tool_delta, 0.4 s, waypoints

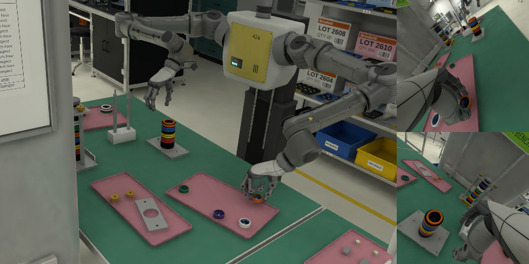R -99 601 1491, 0 100 -1, -73 -1 -69, 60, tips 12 13 134, 26 89 135, 7 89 135, -11 44 71. L 254 715 1074, 0 100 0, 97 0 -25, 27, tips 15 -28 134, 25 -71 135, 7 -71 136, -11 -44 65. Base. Camera 755, 4 43 90, 100 -9 0

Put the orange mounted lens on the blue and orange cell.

R402505506500500501501t500500500i500499500m500500500r500500500 L550423471500500499485t501486497i499506498m500507497r500499496 B500500500
